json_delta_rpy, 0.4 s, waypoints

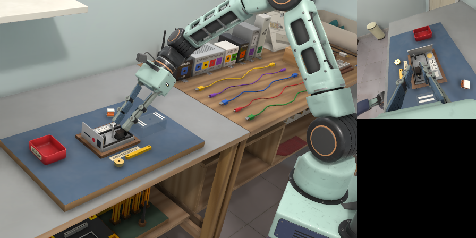R 582 18 97, 24 65 -72, 94 -34 0, 29. Camera 83 977 757, 29 -81 -50, -90 -41 15

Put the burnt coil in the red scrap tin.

{"arm": {"position": {"x": -1.0, "y": -0.4, "z": -19.5}, "rotation": {"roll": -0.1, "pitch": -0.1, "yaw": -0.2}}}
